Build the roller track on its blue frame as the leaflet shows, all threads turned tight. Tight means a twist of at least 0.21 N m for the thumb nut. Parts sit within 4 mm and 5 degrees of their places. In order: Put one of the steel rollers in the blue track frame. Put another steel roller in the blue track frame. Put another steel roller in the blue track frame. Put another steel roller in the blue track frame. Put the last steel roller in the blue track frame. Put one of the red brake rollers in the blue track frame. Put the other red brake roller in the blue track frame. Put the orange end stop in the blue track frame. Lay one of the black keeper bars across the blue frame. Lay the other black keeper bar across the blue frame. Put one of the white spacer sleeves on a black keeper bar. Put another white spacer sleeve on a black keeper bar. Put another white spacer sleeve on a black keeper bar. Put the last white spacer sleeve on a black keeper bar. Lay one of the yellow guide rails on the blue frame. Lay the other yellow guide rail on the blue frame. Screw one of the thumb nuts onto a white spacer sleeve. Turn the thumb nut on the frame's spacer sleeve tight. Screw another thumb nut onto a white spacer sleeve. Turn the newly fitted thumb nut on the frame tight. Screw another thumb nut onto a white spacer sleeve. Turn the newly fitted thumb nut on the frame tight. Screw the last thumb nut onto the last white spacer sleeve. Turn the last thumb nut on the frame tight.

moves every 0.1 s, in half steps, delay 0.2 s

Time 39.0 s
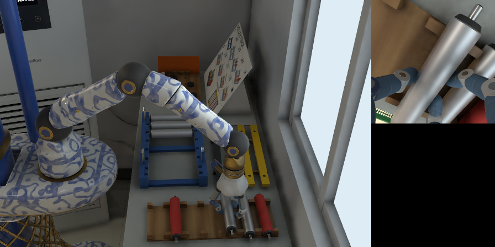C534 R532752507500600499599500512034t500471647i518514645m482514645e462647528

R432460587499446503500
R431462588499446503500t500509497i499496499m501496499
R431464588501446502500t500507497i501497499m500496499
R432464587501446502500t500506498i502497500m498497500
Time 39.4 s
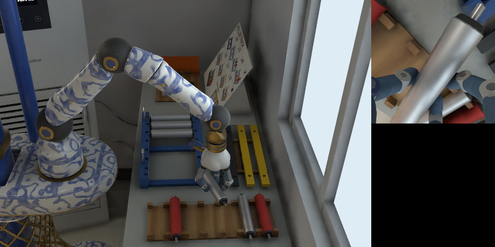C534 R519742524501600499589500546029t500472646i516513644m485513644e448634535

R433464589501444502500i502498500
R434466591501442502500t500507498i501497500m499496499
R432470590499444503500t500508498i500496499m501496499
R434474593499450503500i499496499
